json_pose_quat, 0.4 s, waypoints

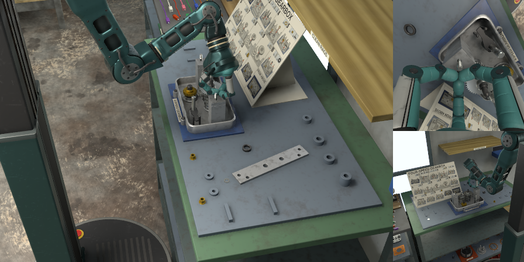R 443 28 987, 0 1 -100, -33 95 1, 3, tips 0 -10 135, 7 4 135, -9 5 136. Base. Camera 151 -1169 1941, 14 73 -66, 98 -19 -1
{"arm": {"position": [0.443, 0.028, 0.987], "rotation": [0.000, 0.165, -0.986, -0.006], "gripper": 0.003, "thumb": [0.000, -0.010, 0.135], "index": [0.007, 0.004, 0.135], "middle": [-0.009, 0.005, 0.136]}, "base": [0.000, 0.000, 0.000]}

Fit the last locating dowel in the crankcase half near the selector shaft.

{"arm": {"position": [0.443, 0.028, 0.986], "rotation": [0.003, 0.166, -0.986, -0.004], "thumb": [0.000, -0.011, 0.135], "index": [0.008, 0.004, 0.135], "middle": [-0.010, 0.005, 0.136]}}
